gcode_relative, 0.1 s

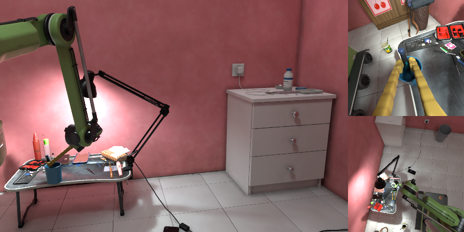R 129 627 345, -80 0 -60, 7 99 -9, 14. Camera 491 -724 859, 18 96 -23, 98 -18 -2

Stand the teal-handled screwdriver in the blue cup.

G91 G1 X0.0 Y-0.1 Z1.7 A0.3 B0.0 C0.1 S29.6
